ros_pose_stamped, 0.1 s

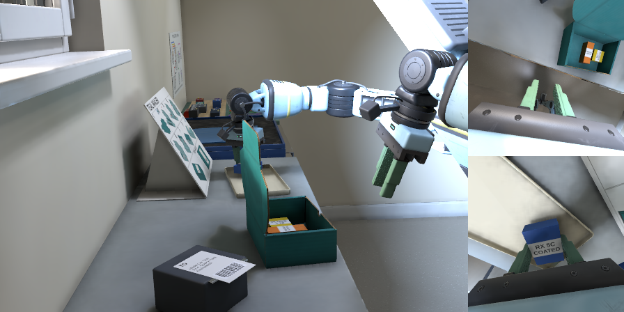R 609 -515 854, -11 -13 -99, 79 -61 0, 54. L 455 229 998, 26 -22 -94, 0 -97 22, 30. Base. Camera 788 1132 1282, -8 -97 -23, -99 9 -4
right_pose: {position: {x: 0.6091, y: -0.5152, z: 0.8537}, orientation: {x: 0.894, y: 0.441, z: -0.078, w: 0.036}}
right_gripper: {position: 0.0540}
left_pose: {position: {x: 0.4552, y: 0.2288, z: 0.9983}, orientation: {x: 0.985, y: 0.017, z: 0.130, w: 0.112}}
left_gripper: {position: 0.0304}
base: {forward: 0.0000, left: 0.0000, turn_left: 0.000}

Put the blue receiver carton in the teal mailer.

right_pose: {position: {x: 0.6069, y: -0.4891, z: 0.8957}, orientation: {x: 0.867, y: 0.491, z: -0.072, w: 0.039}}
right_gripper: {position: 0.0492}
left_pose: {position: {x: 0.4545, y: 0.2291, z: 0.9988}, orientation: {x: 0.985, y: 0.017, z: 0.130, w: 0.112}}
